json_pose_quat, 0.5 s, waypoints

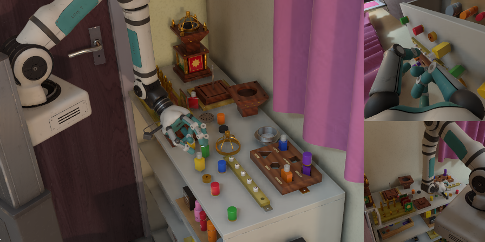R 389 -284 82, -6 -85 -53, 96 9 -26, 31, tips 0 -27 147, -21 7 87, -10 -14 112, -16 22 146, -39 -13 146. Base. Camera -594 -1286 1115, 57 61 -55, 69 -72 -8
{"arm": {"position": [0.389, -0.284, 0.082], "rotation": [0.272, 0.539, 0.687, -0.404], "gripper": 0.031, "thumb": [0.000, -0.027, 0.147], "index": [-0.021, 0.007, 0.087], "middle": [-0.010, -0.014, 0.112], "ring": [-0.016, 0.022, 0.146], "little": [-0.039, -0.013, 0.146]}, "base": [0.000, 0.000, 0.000]}

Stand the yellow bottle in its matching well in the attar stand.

{"arm": {"position": [0.388, -0.284, 0.059], "rotation": [0.267, 0.539, 0.690, -0.402], "gripper": 0.033, "index": [-0.020, 0.007, 0.093], "middle": [-0.012, -0.016, 0.105]}}
